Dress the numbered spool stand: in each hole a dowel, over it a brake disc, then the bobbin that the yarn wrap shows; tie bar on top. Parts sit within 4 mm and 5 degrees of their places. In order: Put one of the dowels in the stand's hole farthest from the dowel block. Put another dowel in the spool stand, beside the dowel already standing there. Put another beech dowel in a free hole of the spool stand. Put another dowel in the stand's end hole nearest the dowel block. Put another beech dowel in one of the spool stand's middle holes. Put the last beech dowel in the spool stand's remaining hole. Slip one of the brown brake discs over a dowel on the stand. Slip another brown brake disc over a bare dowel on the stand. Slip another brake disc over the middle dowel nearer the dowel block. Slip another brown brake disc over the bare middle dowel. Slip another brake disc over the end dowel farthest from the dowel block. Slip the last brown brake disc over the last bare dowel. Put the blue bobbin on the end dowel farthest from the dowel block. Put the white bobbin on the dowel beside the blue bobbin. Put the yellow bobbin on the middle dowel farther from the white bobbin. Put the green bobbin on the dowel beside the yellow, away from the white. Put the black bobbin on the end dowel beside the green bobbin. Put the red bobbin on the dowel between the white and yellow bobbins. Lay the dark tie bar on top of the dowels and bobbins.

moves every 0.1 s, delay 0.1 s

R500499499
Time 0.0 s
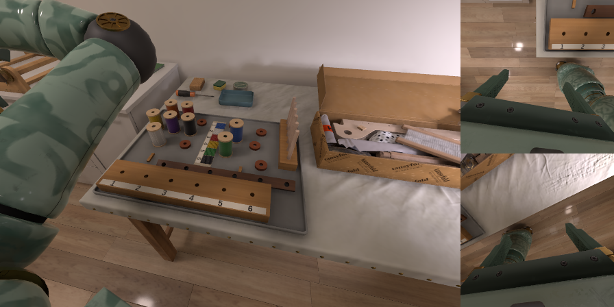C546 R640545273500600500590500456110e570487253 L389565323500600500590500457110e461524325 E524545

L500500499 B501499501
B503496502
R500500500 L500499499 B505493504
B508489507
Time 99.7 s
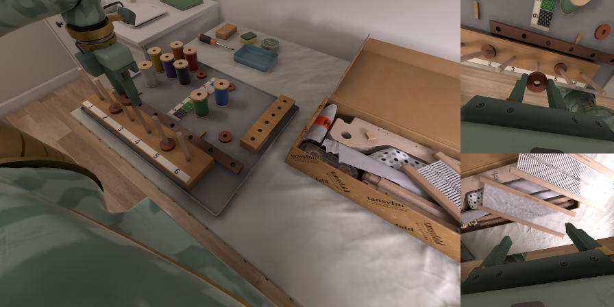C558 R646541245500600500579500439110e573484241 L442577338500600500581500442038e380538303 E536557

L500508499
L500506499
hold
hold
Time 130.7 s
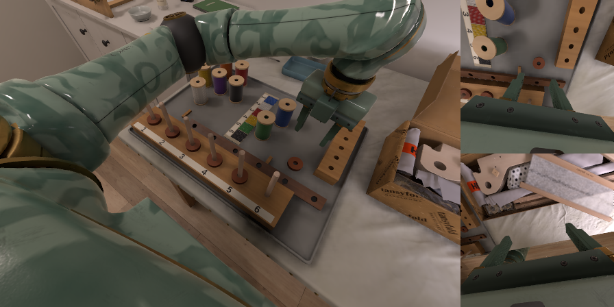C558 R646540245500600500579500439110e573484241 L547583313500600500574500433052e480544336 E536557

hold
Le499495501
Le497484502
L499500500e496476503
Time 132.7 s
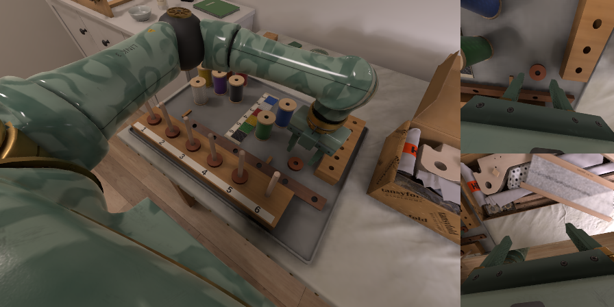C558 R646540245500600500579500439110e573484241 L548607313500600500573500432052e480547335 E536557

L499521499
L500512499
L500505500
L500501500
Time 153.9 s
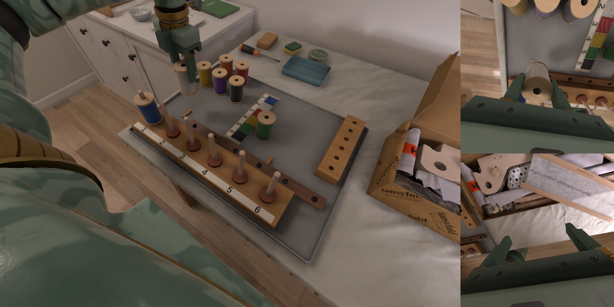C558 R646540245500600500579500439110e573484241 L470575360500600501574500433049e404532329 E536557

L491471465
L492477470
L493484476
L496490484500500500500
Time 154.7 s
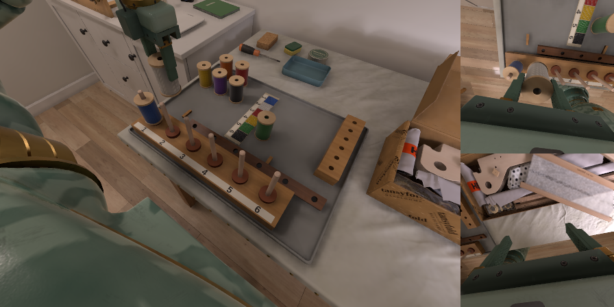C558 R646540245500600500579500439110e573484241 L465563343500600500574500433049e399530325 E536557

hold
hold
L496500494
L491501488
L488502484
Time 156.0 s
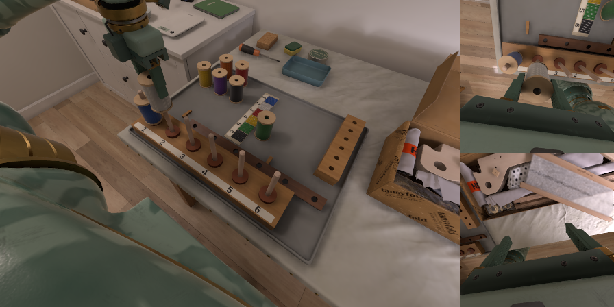C558 R646540245500600500579500439110e573484241 L459568336500600500574500433049e392534319 E536557

L500499499
hold
L500504499
L500510499
L499520499
L499527499
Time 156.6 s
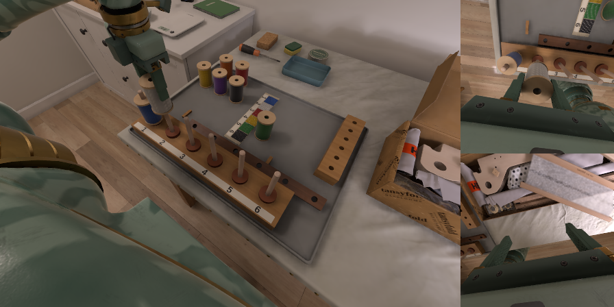C558 R646540245500600500579500439110e573484241 L460572336500600500574500433049e391535318 E536557

L499530499
L500532499
L500529499
L499525498
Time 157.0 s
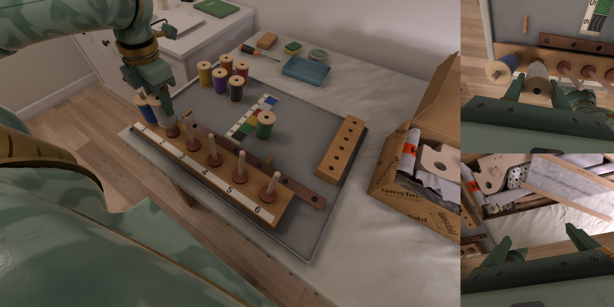C558 R646540245500600500579500439110e573484241 L459586336500600500574500433049e390537317 E536557

L499518499
L500511499499500500512
hold
hold
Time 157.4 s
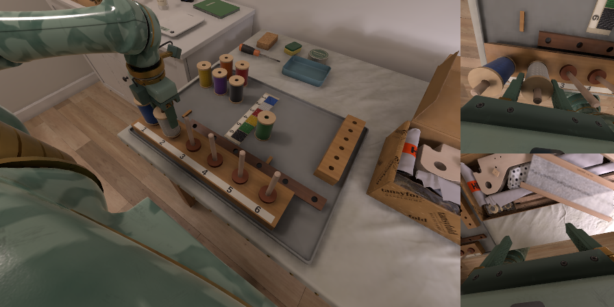C558 R646540245500600500579500439110e573484241 L459593336500600500574500433061e390537317 E536557

hold
hold
L499494500
L500486500
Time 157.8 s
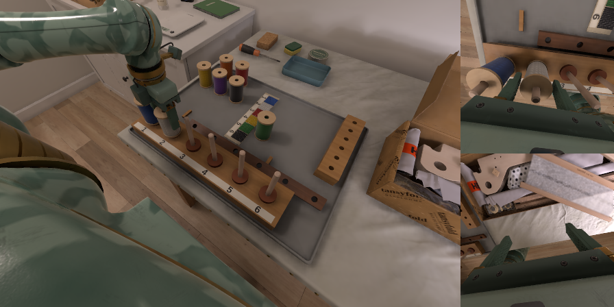C558 R646540245500600500579500439110e573484241 L459592336500600500574500433061e390537317 E536557

L500474501
L501465504501501500500
L503469512500503500500
L506479523500505500503
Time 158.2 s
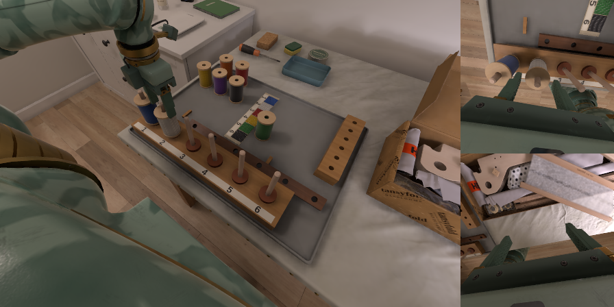C557 R646540245500600500579500439110e573484241 L460579338500600500573500431061e391536318 E536557

L510492536500507500500
Re499500500 L513502546500509500500e522491520
L514507551500511500500e525490521
L513508553500511500500
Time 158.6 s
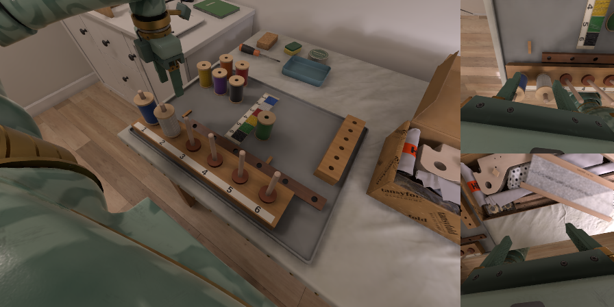C558 R646540245500600500579500439110e573484241 L465578357500600499563499422064e400532326 E536557

L513510553500511500500
L514509553501511500500
L514509554502511500500
L514509553501511500500
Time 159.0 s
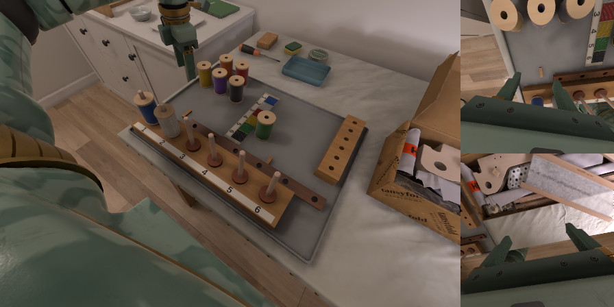C558 R646540245500600500579500439110e573484241 L472582380500600499550499413064e415531335 E536557

L514509553501511500500
L514510550501510500500
L511512541502508500500
L508512529502506500500
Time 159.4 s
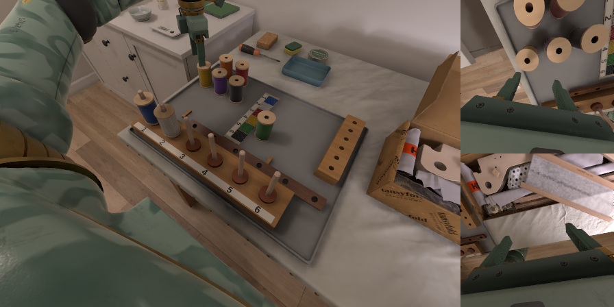C558 R646540245500600500579500439110e573484241 L477587400500600498537498407064e436534342 E536557

L504510517
L501508508501502500500
L500504503
L500501500501500500500
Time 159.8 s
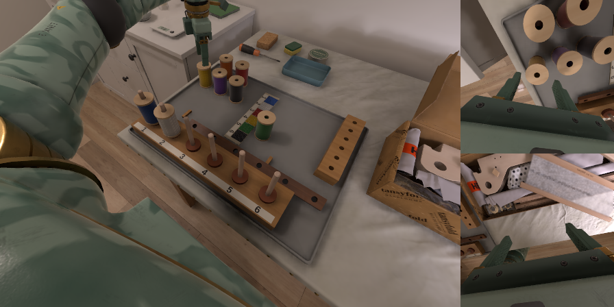C558 R646540245500600500579500439110e573484241 L479591405500600499533499406064e443536343 E536557

hold
hold
L500499500
hold
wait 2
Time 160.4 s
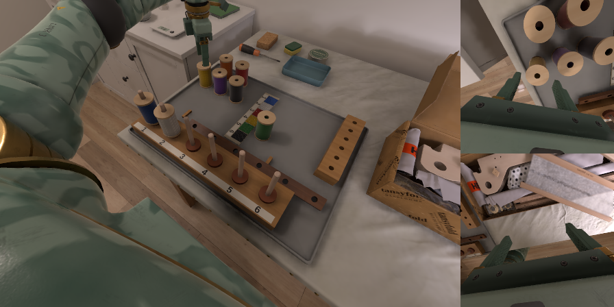C558 R646540245500600500579500439110e573484241 L479591405500600500533500406064e443536343 E536557

L500503500
L500507500
L499514500
L499520500
L500522499
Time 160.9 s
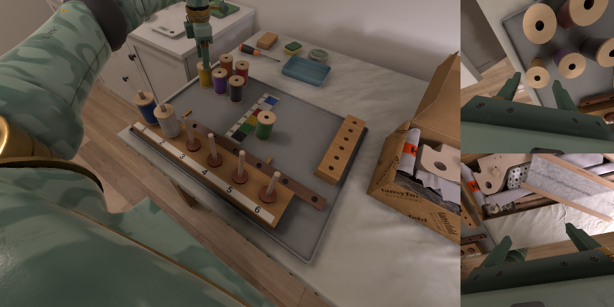C558 R646540245500600500579500439110e573484241 L479595405500600500534500406064e443539343 E536557

L500520499
L500514499e500503500
L500508500
L499503500
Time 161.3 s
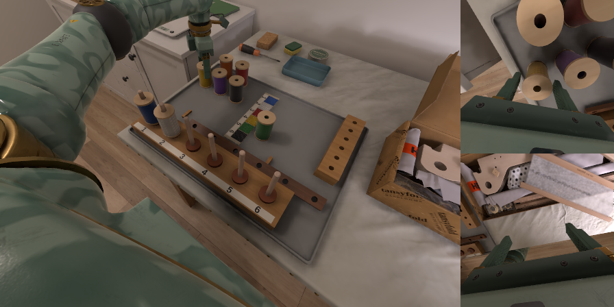C558 R646540245500600500579500439110e573484241 L479603405500600500534500406064e444541342 E536557

hold
hold
L500499500500500500460
L500499500500500500460
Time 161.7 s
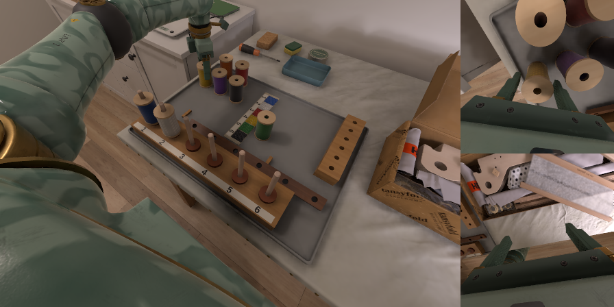C558 R646540245500600500579500439110e573483241 L479603405500600500534500406062e444541342 E536557

L500499499500500500460
L500499499500500500490
L499499499500500500490
L499494500500500500490
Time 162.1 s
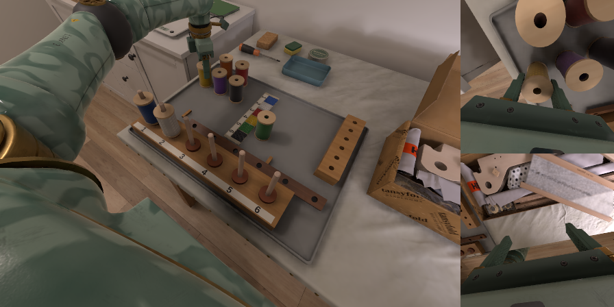C558 R646540245500600500579500439110e573483241 L479603405500600500533500406050e443541342 E536557

L500487500
L500475500
L500465499
L500459498
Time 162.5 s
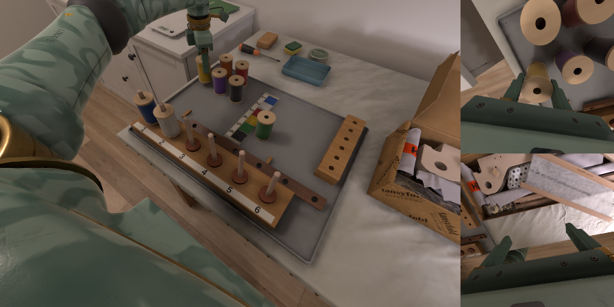C558 R646540245500600500579500439110e573483240 L479594405500600500533500406050e443537342 E536557

L501460495
L503466487
L505472476
L507481464500500500500
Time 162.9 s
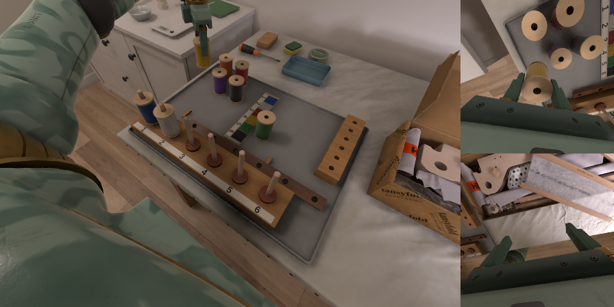C558 R646540245500600500579500439110e573483240 L480579399500600500533500406050e437531342 E536557

L510486455500501500500
L511489450e474489492
L511490449
L512490449
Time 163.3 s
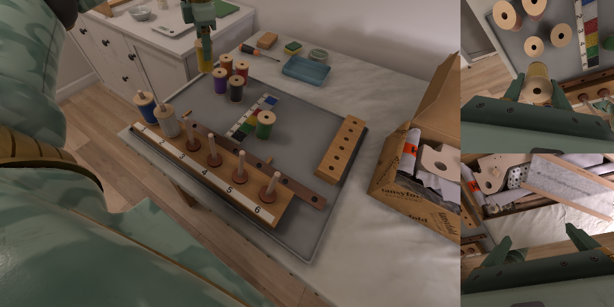C558 R646540245500600500579500439110e573484241 L485574380500600501532501405050e425527339 E536557

L512490449
L512490448499501500500
L511490449
L512490449
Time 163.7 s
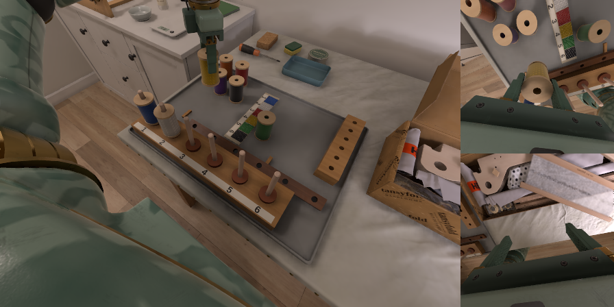C558 R646540245500600500579500439110e573484241 L489569358500600501532501405050e421523337 E536557

L512490448
L512490449
L512489449500501499500
L512489449
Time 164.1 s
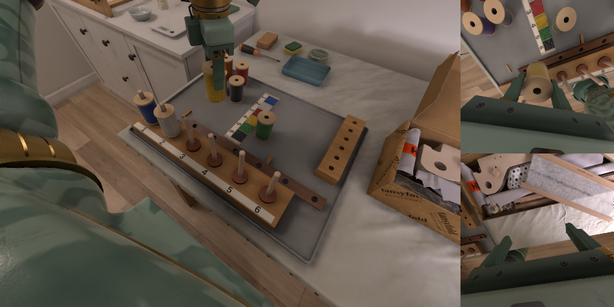C558 R646540245500600500579500439110e573484241 L494565336500600501531501405050e423518336 E536557

L511491452
L510494458
L508497465
L506500477
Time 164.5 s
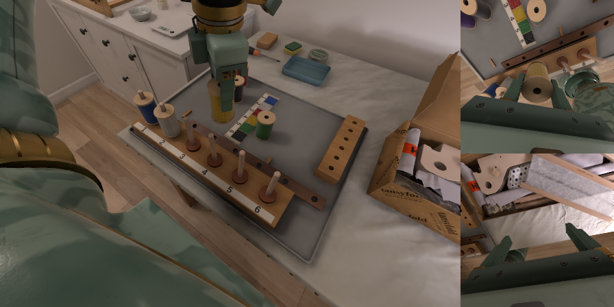C558 R646540245500600500579500439110e573484241 L498562318500600501531501405050e429512336 E536557

L503501487
L501500494
hold
hold
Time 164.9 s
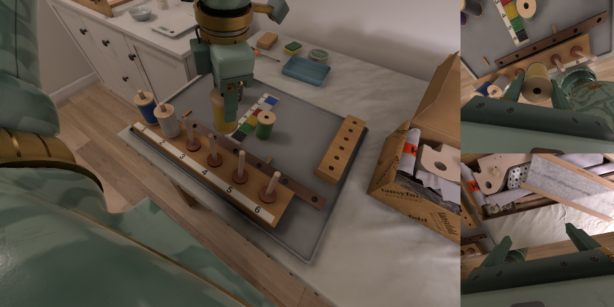C558 R646540245500600500579500439110e573484241 L499562314500600500531500405050e430511336 E536557

L500500499
hold
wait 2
L494500497
L488501494
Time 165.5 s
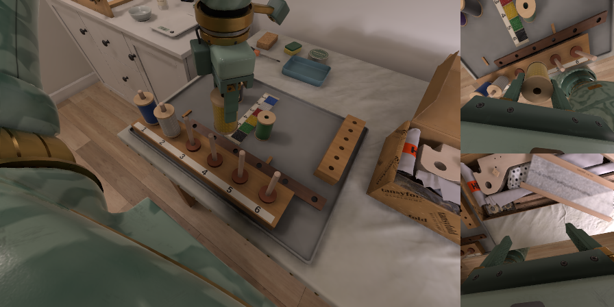C558 R646540245500600500579500439110e573484241 L499563314500600500531500405050e430511336 E536557

L483502492
L481503491
L486506493
L493509496
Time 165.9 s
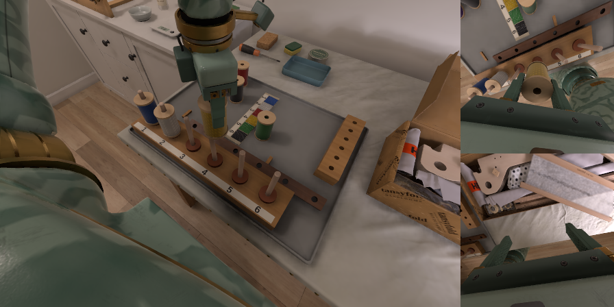C558 R646540245500600500579500439110e573484241 L492564311501600500531500405050e423513335 E536557

L498509498
L499507499
hold
L500501500
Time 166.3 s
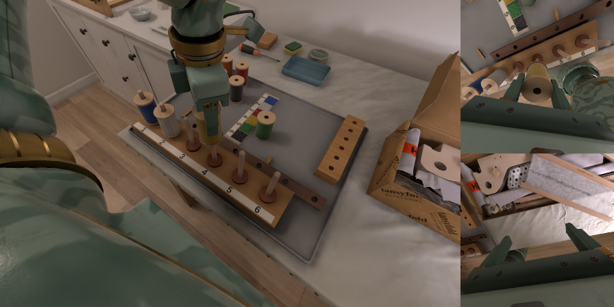C558 R646540245500600500579500439110e573484241 L491568310500600500531500405050e423515335 E536557

L500500500500501500500
hold
hold
L500504499
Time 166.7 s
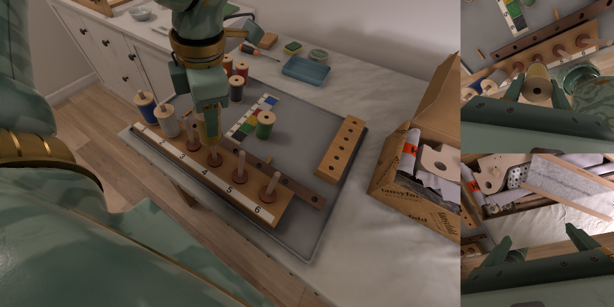C558 R646540245500600500579500439110e573484241 L491568311500600500530500405050e423515335 E536557

L500510500
L500519500
L500527500
L500532500
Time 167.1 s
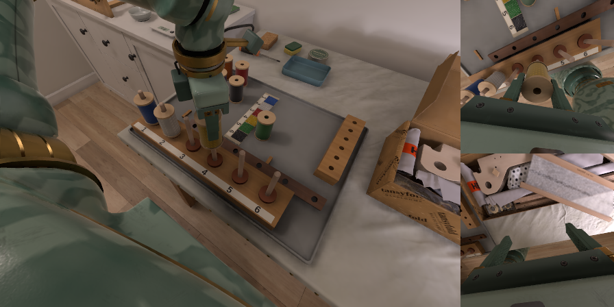C558 R646540245500600500579500439110e573484241 L491575311500600500530500405050e424520337 E536557

L500531500
L500528499
L500525499
L500517500
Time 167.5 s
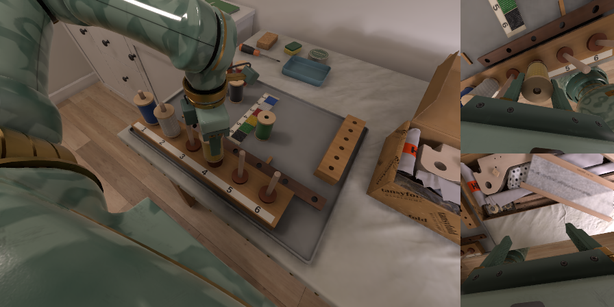C558 R646540245500600500579500439110e573484241 L491588311500600500530500405050e425527339 E536557

L500510500500500500512
L500505500
L500501499
L500493499
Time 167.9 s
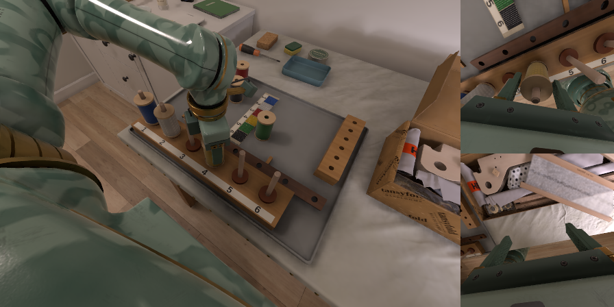C558 R646540245500600500579500439110e573484241 L492593311499600500530500405062e426529339 E536557

L500485500
L500474501
L502467502500499500500
L509471508500496500500
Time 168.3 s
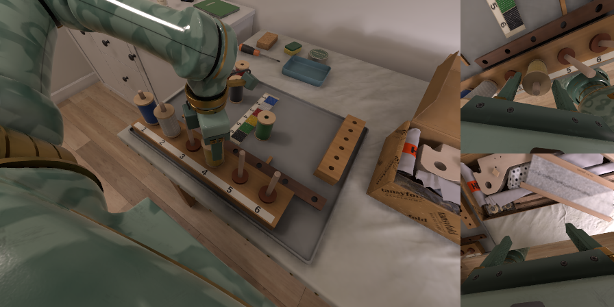C558 R646540245500600500579500439110e573484241 L492584311500600500530500405062e425523338 E536557

L518481515500492500500
L529495524500488500500
L536506531500485500500
L539512534501484500500
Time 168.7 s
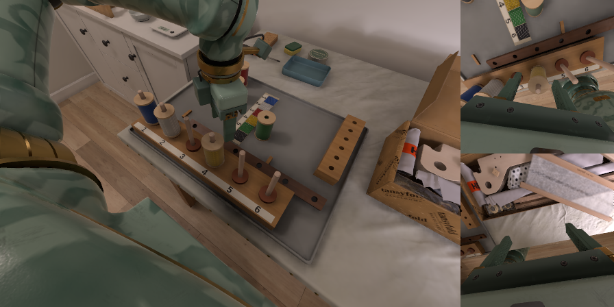C557 R646540245500600500579500439110e573484241 L502578319500600500543500410062e434520340 E536557

L540514534501483500500
L540515534501483499500
L538515532501484499500
L531516527501487499500
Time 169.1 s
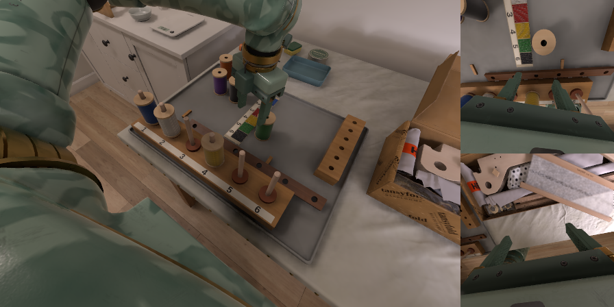C558 R646540245500600500579500439110e573484241 L519584334499600499564500423062e450523341 E536557

L522516519501490499500
L512513511
L505509505501498500500
L502505501
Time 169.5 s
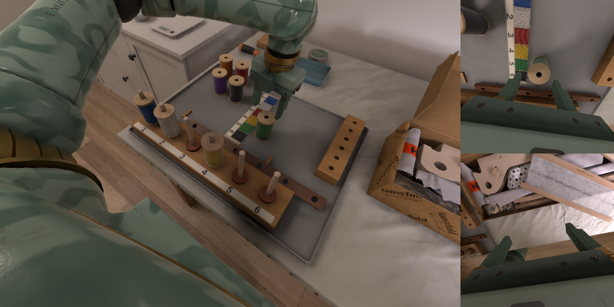C558 R646540245500600500579500439110e573484241 L527590341500600499573500432062e456526341 E536557

hold
hold
hold
hold
L500502499
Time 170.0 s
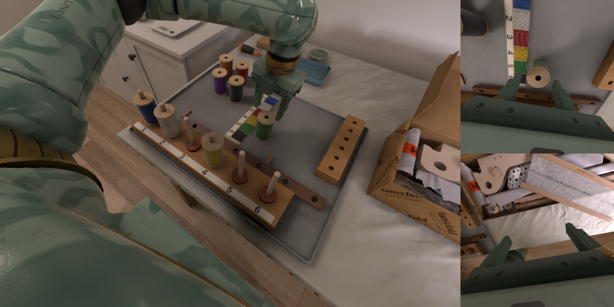C558 R646540245500600500579500439110e573484241 L528591341500600500573500432062e457526342 E536557

L500507498
L500514497
L500519497500500499500
L500521497
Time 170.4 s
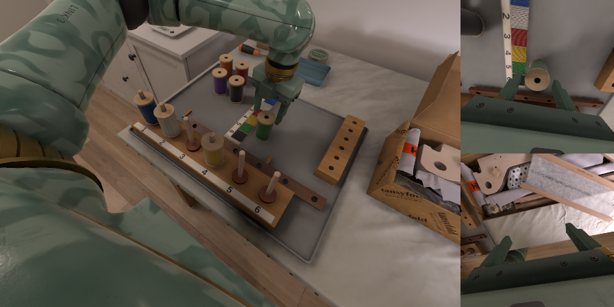C558 R646540245500600500579500439110e573484241 L528597341500600500573500432062e457529342 E536557

L500519499
L500514499
L499509499
hold
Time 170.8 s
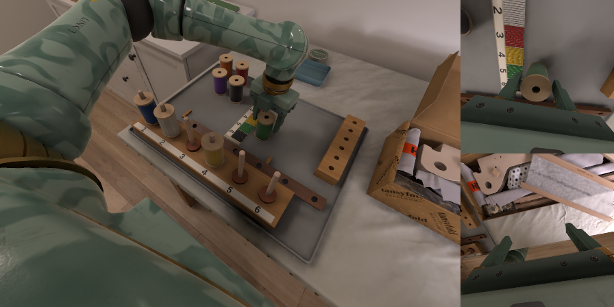C558 R646540245500600500579500439110e573484241 L528603340500600500573500432062e457533342 E536557

hold
L500499500
L500499500500500500460
L500499500500500500460
L500499500500500500460
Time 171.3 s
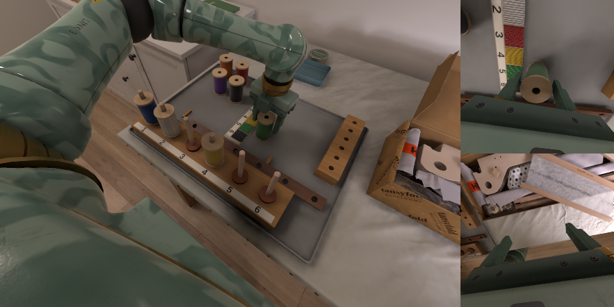C558 R646540245500600500579500439110e573484241 L528604340500600500573500432051e457533342 E536557

L500500499500500500490
L500496499500500500490
L500490499500500500490
L498480497
